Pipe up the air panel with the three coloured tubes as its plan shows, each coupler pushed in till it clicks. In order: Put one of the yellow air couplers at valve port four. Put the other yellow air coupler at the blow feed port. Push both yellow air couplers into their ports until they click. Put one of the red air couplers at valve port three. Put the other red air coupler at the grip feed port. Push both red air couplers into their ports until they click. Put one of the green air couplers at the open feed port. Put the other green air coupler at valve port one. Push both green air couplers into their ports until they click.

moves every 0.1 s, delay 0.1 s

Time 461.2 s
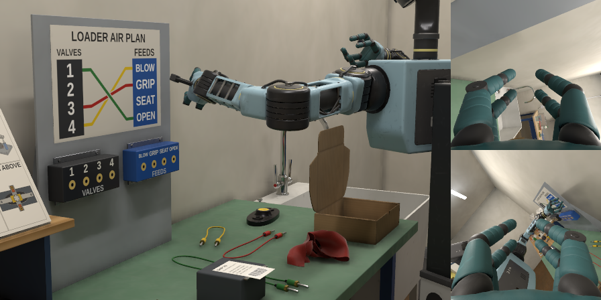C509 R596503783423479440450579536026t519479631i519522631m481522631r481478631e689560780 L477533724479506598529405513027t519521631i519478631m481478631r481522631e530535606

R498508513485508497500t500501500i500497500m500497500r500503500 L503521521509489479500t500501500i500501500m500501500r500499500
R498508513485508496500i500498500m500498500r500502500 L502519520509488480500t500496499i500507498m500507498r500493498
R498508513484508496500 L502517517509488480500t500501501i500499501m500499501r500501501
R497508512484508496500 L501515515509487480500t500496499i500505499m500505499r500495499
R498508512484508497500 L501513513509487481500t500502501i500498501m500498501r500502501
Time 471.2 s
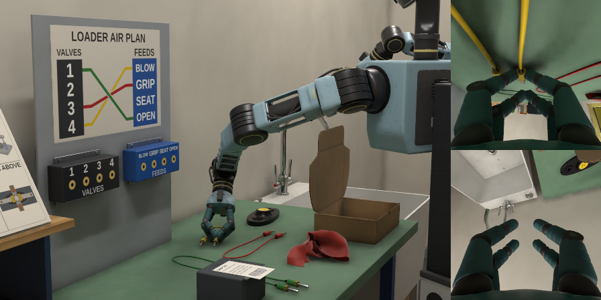C509 R603538807456575550425500434021t519481631i519519631m481519631r481481631e701517782 L492635711491577437599501487006t519504629i519482629m481495630r481505630e512552682

L507479467499515500500t500479487i500535481m500530477r500470477e487481465
L501482466499520499500e489482465
L496486468499523499500e492485466
L493490472499524499500m500530478r500470478
L493492473499524500500t500481489i500532483m500528481r500472481
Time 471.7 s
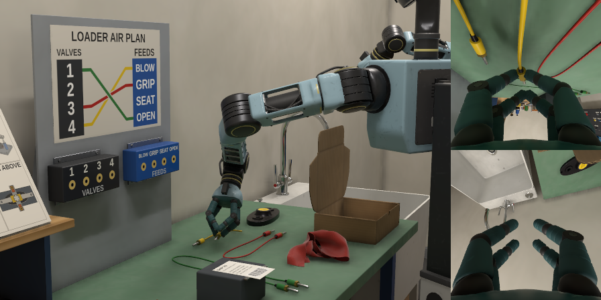C509 R604537806456574550425500434021t519481631i519519631m481519631r481481631e702517782 L494627699477577440594502466006t519504629i519482630m481495629r481505629e507545667

L493492475499524500500t500487494i501524490m500520488r500480488
L493492475499524500500t500492496i501517494m500513493r500487493
L492493476499523500500t500491496i501517494
L492494476500523500500i501517494
L491495477500524500500i501517494
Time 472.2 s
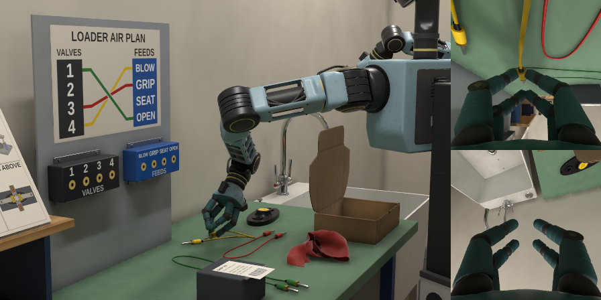C509 R603537806456574550425500434021t519481631i519519631m481519631r481481631e701517782 L489624689458577451577501436007t519506630i519482630m481495630r481505630e506540652

L491495477500524500500
L491495477499524500500
L491495477499524500500i501517494
L490495477499524500500i501517494
L490495476500524500500i502517494
